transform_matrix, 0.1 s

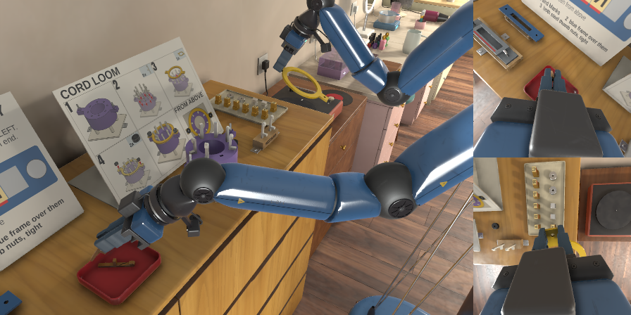R 600 -308 1194, 43 -8 -90, -18 -98 0, 23. L 801 432 1133, 77 22 -60, 27 -96 0, 7. Camera 464 869 1676, 18 -80 -58, -97 -23 2
right matrix: 0.884 -0.176 0.433 0.600 -0.158 -0.984 -0.076 -0.308 0.439 -0.001 -0.898 1.194; gripper: 0.023
left matrix: 0.579 0.270 0.769 0.801 0.159 -0.963 0.218 0.432 0.800 -0.004 -0.600 1.133; gripper: 0.007

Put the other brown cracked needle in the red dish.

right matrix: 0.885 -0.176 0.432 0.599 -0.158 -0.984 -0.076 -0.308 0.439 -0.001 -0.899 1.194; gripper: 0.010
left matrix: 0.580 0.269 0.769 0.800 0.159 -0.963 0.217 0.432 0.799 -0.004 -0.601 1.123; gripper: 0.000
